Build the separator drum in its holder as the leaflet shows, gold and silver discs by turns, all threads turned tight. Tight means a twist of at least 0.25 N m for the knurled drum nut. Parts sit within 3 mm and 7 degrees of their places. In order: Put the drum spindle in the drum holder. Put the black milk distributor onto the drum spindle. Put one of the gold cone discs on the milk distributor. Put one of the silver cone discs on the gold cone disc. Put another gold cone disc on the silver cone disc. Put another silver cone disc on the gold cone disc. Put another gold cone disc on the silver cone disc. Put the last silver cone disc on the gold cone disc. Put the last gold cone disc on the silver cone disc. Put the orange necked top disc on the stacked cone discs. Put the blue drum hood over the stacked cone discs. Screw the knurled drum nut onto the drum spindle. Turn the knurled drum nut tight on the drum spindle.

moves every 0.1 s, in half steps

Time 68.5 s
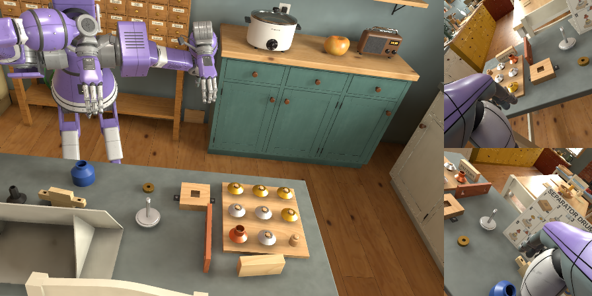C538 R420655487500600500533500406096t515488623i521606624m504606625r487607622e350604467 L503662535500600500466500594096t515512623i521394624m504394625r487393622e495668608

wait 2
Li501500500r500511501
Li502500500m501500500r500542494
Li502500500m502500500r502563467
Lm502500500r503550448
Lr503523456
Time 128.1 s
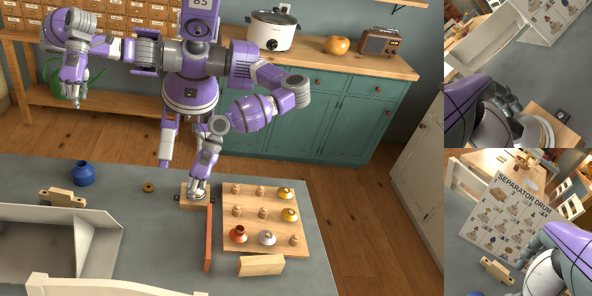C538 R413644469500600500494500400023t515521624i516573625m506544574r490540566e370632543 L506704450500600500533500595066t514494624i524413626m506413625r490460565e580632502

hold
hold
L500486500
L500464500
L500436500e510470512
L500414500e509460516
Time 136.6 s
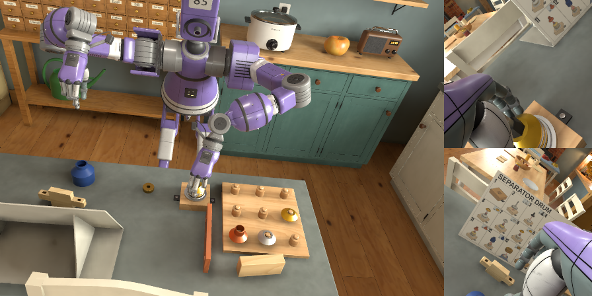C538 R413644469500600500494500400023t515521624i516573625m506544574r490540566e370632543 L507703451500600500530500595054t515487624i524418626m506419626r490460563e581632502

Lt500501500i500499500m500499500
Lt500502500i500498500m500498500
Lt500502500i500497500m500497500
Lt500503500i500496500m500496500
Lt500505500i500496500m500495500r500500502
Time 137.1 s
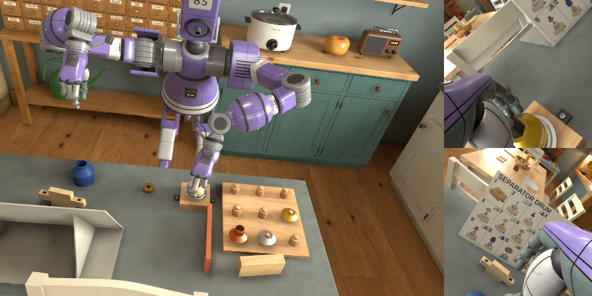C538 R413644469500600500494500400023t515521624i516573625m506544574r490540566e370632543 L507703451500600500530500595060t515490624i524415626m506415626r490460563e581632502

Lt500504500
Lm500498500r500500502
hold
Lr500500501
hold
L502486500
L500464500
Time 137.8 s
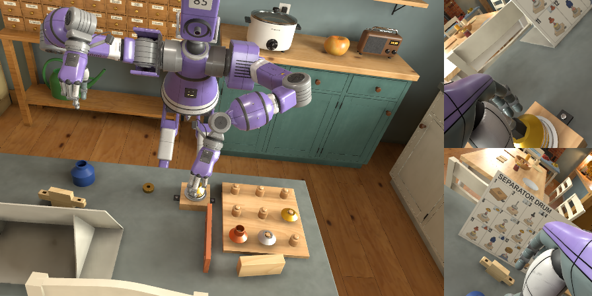C538 R413644469500600500494500400023t515521624i516573625m506544574r490540566e370632543 L507701451499600500530500595066t515494624i524413626m506413626r490460566e581631503

L500438500
L500414500500500498500
L518420489e513462520
L549452466500504500500e529492523
L576486448500508500500e539510525
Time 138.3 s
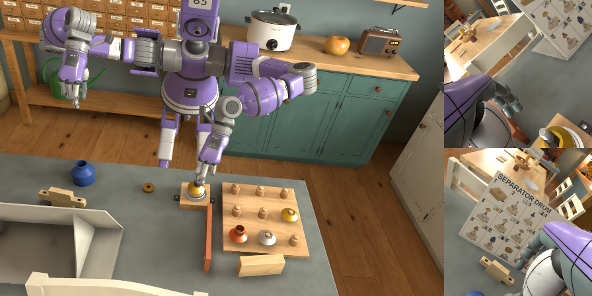C538 R413644469500600500494500400023t515521624i516573625m506544574r490540566e370632543 L512685447500600500531500595066t515494624i524413626m506412626r490460566e584623507

L586504443500508500500e537518523
L582514445500508500500e531528517
L582520445498508500500
L584522443498506500500
L584522445498506500500
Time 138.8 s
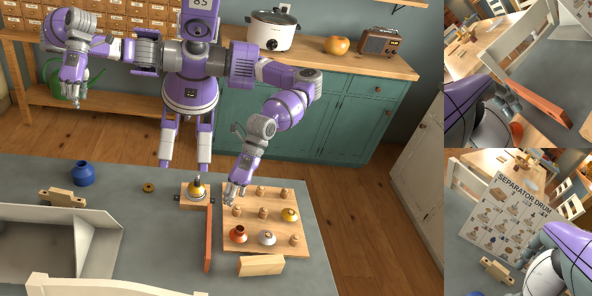C538 R413644469500600500494500400023t515521624i516573625m506544574r490540566e370632543 L537689430500600500539500592066t515494624i524413626m506412626r490460566e592629511

L586522443498508500500
L584522445498508500500
L582524445498508500500
L582526445500508498500
L570522454498506498500
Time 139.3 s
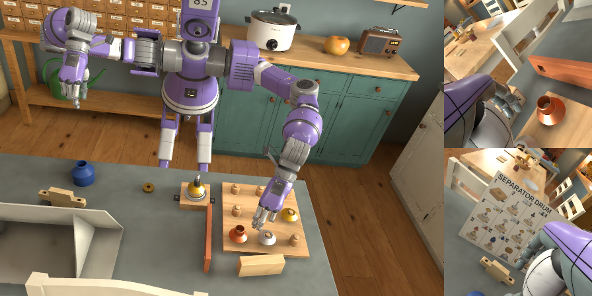C538 R413644469500600500494500400023t515521624i516573625m506544574r490540566e370632543 L560695416500600500546500589066t515494624i524413626m506412626r490460566e590638508

L549516468498504500500
L529508481
L512504492
hold
hold
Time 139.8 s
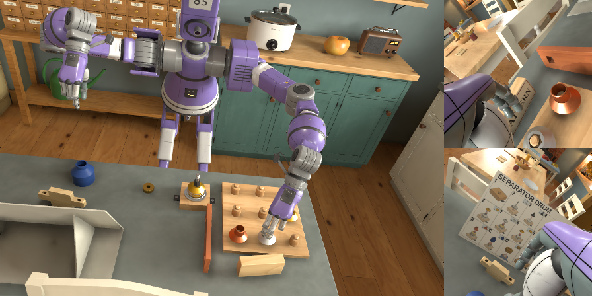C538 R413644469500600500494500400023t515521624i516573625m506544574r490540566e370632543 L565697412499600499547501588066t515494624i524413626m506412626r490460566e587642505

L500518498
L498538498500502498500
L498552498
L500552498
L500544500
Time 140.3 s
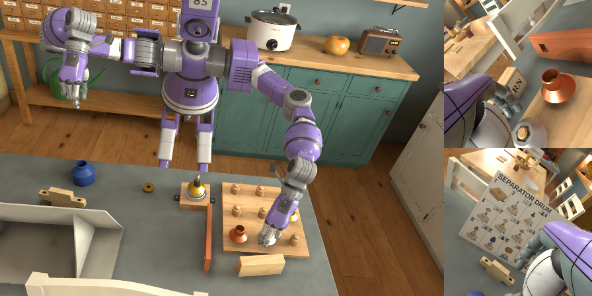C538 R413644469500600500494500400023t515521624i516573625m506544574r490540566e370632543 L565708412500600499547500588066t515494624i524413626m506412626r490460566e586647504

L500530500
L498516500
hold
hold
hold
Lt500495500i500504500m500505500
